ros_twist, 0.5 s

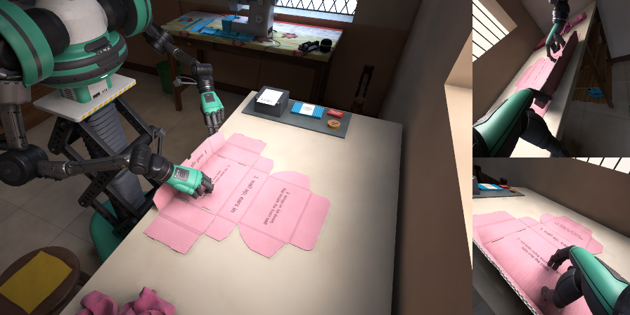R 439 -99 19, -3 34 -94, 97 24 5, 43, tips 14 21 124, 24 79 125, 6 79 125, -10 40 66, -21 39 59. L 345 175 37, 9 -9 -99, -67 73 -13, 96, tips 15 11 123, 23 -105 124, 7 -104 125, -10 -40 66, -21 -39 60. Base. Camera 805 -621 697, -30 69 -66, 92 40 0

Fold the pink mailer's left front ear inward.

right_twist: {linear: {x: 0.014, y: -0.002, z: 0.036}, angular: {x: 0.01, y: -0.08, z: -0.01}}
right_gripper: {position: 0.041}
right_thumb: {thumb_x: 0.001, thumb_y: -0.020, thumb_z: 0.003}
right_index: {index_x: 0.000, index_y: 0.000, index_z: 0.000}
right_middle: {middle_x: 0.000, middle_y: 0.000, middle_z: 0.000}
right_ring: {ring_x: 0.000, ring_y: 0.000, ring_z: 0.000}
right_little: {little_x: 0.000, little_y: 0.000, little_z: 0.000}
left_twist: {linear: {x: 0.011, y: -0.002, z: -0.002}, angular: {x: -0.01, y: -0.02, z: 0.03}}
left_gripper: {position: 0.096}
left_thumb: {thumb_x: 0.000, thumb_y: 0.000, thumb_z: 0.000}
left_index: {index_x: 0.000, index_y: 0.000, index_z: 0.000}
left_middle: {middle_x: 0.000, middle_y: 0.000, middle_z: 0.000}
left_ring: {ring_x: 0.000, ring_y: 0.000, ring_z: 0.000}
left_little: {little_x: 0.000, little_y: 0.000, little_z: 0.000}
cmd_vel: {linear: {x: 0.000, y: 0.000}, angular: {z: 0.000}}
